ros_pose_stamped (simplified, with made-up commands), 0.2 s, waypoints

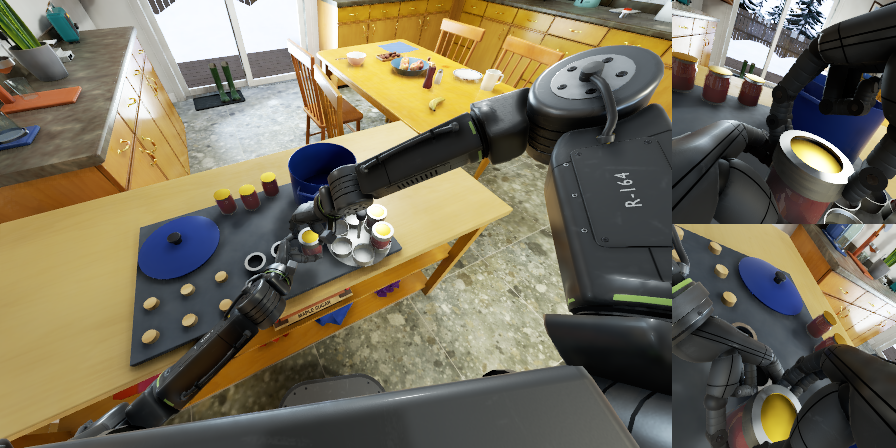R 453 15 128, -2 -2 -100, 53 85 -3, 48, tips 14 9 104, 20 69 105, 5 70 105, -8 36 47, -18 35 43. L 458 17 81, 43 -78 -46, -87 -49 0, 62, tips 13 -2 105, 20 -76 105, 6 -77 106, -9 -34 51, -19 -33 46. Base. Camera 128 -9 583, 61 -8 -79, -12 -99 0
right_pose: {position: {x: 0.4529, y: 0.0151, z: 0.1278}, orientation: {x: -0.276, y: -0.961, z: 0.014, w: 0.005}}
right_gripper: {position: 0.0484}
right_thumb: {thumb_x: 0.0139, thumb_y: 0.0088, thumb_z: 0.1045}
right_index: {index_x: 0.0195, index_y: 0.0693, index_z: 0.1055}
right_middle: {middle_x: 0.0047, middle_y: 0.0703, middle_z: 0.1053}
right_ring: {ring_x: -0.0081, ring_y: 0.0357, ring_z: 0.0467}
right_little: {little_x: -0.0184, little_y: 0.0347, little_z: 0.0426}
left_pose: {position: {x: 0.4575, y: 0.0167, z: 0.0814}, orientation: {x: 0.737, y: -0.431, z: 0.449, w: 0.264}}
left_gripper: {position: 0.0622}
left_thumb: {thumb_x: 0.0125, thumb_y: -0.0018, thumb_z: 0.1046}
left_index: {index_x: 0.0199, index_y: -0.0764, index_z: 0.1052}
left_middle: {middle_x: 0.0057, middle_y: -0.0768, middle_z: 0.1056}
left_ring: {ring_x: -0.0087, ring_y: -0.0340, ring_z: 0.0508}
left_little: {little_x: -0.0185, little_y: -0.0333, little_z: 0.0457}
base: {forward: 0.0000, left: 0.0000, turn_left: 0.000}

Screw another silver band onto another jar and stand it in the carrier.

right_pose: {position: {x: 0.4574, y: 0.0167, z: 0.1326}, orientation: {x: -0.090, y: -0.996, z: 0.000, w: -0.003}}
right_gripper: {position: 0.0332}
right_thumb: {thumb_x: 0.0149, thumb_y: 0.0453, thumb_z: 0.0940}
right_index: {index_x: 0.0177, index_y: 0.0506, index_z: 0.1021}
right_middle: {middle_x: 0.0048, middle_y: 0.0508, middle_z: 0.0998}
right_ring: {ring_x: -0.0082, ring_y: 0.0358, ring_z: 0.0466}
right_little: {little_x: -0.0182, little_y: 0.0347, little_z: 0.0426}
left_pose: {position: {x: 0.4572, y: 0.0192, z: 0.0823}, orientation: {x: 0.682, y: -0.512, z: 0.417, w: 0.315}}
left_gripper: {position: 0.0627}
left_thumb: {thumb_x: 0.0124, thumb_y: -0.0012, thumb_z: 0.1046}
left_index: {index_x: 0.0198, index_y: -0.0767, index_z: 0.1051}
left_middle: {middle_x: 0.0057, middle_y: -0.0772, middle_z: 0.1056}
left_ring: {ring_x: -0.0087, ring_y: -0.0342, ring_z: 0.0525}
left_little: {little_x: -0.0175, little_y: -0.0329, little_z: 0.0490}
base: {forward: 0.0000, left: -0.0001, turn_left: 0.000}
